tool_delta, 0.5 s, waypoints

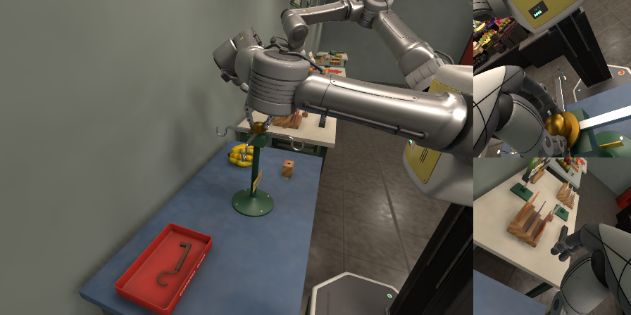R 254 202 1103, 0 100 0, 44 0 90, 104, tips 9 -10 133, 26 113 134, 7 112 136, -11 44 71. L 83 281 752, 1 100 1, -99 1 10, 25, tips 15 -29 134, 25 -71 136, 7 -68 135, -11 -47 60. Base. Camera 616, 1 48 88, 100 -3 0

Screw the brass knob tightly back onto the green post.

R499500500500500500499t500500500m500500500r500499499 L502500499499501497504t500501500i501498500m500499500r500501500 B500500500
